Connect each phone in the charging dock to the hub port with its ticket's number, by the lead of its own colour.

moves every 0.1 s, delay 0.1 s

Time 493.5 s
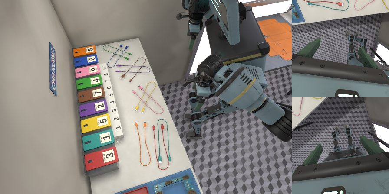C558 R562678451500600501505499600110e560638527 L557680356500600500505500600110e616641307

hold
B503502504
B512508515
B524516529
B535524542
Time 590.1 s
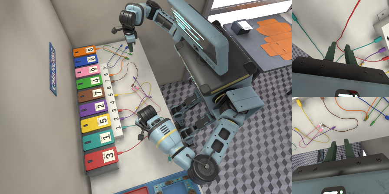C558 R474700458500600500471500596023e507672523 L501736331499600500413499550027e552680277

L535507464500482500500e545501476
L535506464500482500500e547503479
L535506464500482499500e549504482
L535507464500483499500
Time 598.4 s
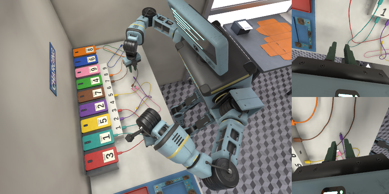C558 R476741449501600500586500552023e504684521 L503705311499600499471500596023e563670271

R500505500 L548492481
L547492481
L546492482
L539493485
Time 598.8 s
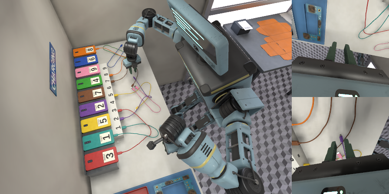C558 R476744449500600499586500551023e504685521 L524702303499600499471500596023e582672264

L530495488
L516498493
hold
hold
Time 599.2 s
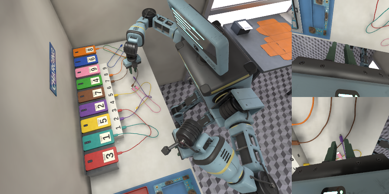C558 R476744449500600499586500551023e504685521 L535700299499600499471500596023e595674261

hold
hold
R503510500497500505490
R506521501494501510500
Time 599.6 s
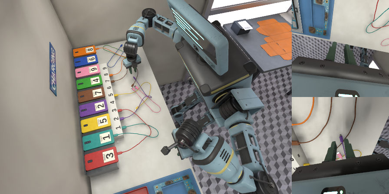C558 R476744449499600499586501551023e504685521 L535700299500600499471500596023e595674261

R508524502493501512500
R507522501494501511500
R504517500496500507500
R501511499 L500500500
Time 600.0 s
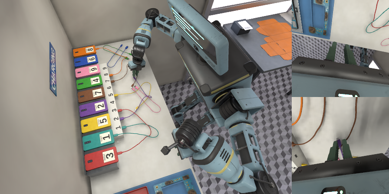C558 R480754449483598490585520549013e511689528 L535700299500600499471500596023e595674261

R499506499
R498504498
R498504499
R498503499
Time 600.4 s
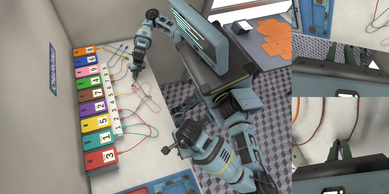C558 R479756449481598489584522549013e511690528 L535700299500600499471500596023e595674261

R496501498500499500500
R495500497499498502500
R495500497496497507500
R496501497494496510500
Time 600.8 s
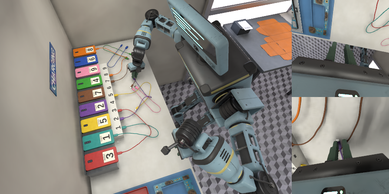C558 R477757448480597487583524551013e511691527 L535700299500600499471500596023e595674261

R497501496495494507500
R497501495497493503500
R496501494499494501500
R496501493500495501500e495497497
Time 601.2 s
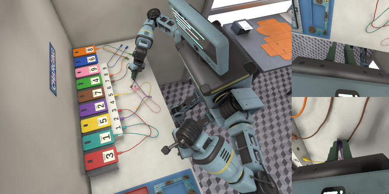C558 R476757446473594479575534556013e514691530 L535700299500600499471500596023e595674261

R497501494500496500500 Le502498500
R498501496500497500500
R499502498
R499503499500500499500
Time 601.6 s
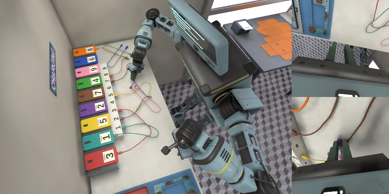C558 R475756444474594478572534560013e512691529 L535700299500600499471500596023e595674261

R499504500504500495500
R499505499508500490500
R499505499510500488500
R500506500510500489500
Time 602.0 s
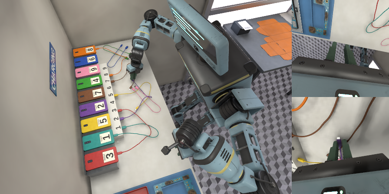C558 R475757444483597485575522562014e509690525 L535700299500600499471500596023e595674261

R500507500510500488500
R500507500509500488500
R500508500506500492500
hold
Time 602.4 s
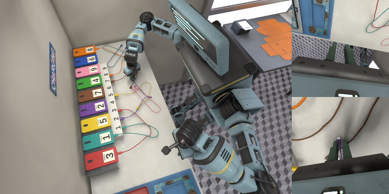C558 R475757444498600498577502564013e501690517 L535700299500600499471500596023e595673261

hold
R501504501501500499506
R500500501501501499500
R495499500500506500500
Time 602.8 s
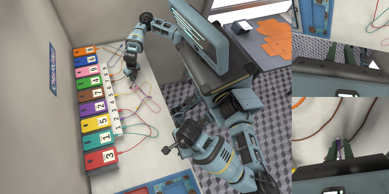C558 R475757444500600500577500564019e500690516 L535700299500600499471500596023e595674261

R492500501500510500500
R495503501500508500500e499497499
R499505500
R500504500
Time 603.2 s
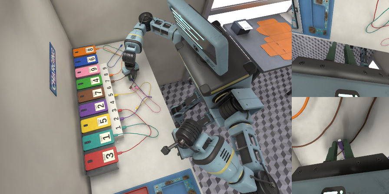C558 R473758444500600500583500555019e500689516 L535700299500600499471500596023e595674261

R500504500
R501502498
R503501497
R504501495
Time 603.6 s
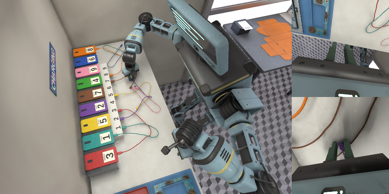C558 R473759444499600500583500555019e500690516 L535700299500600499471501596023e595673261

R504501495
R502501496
R501501498
hold
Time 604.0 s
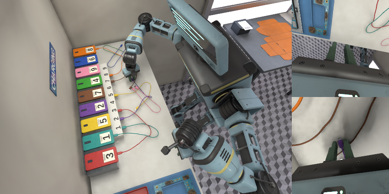C558 R474759443500600500583500555019e499690515 L535700299500600499471500596023e595673261

hold
hold
hold
hold
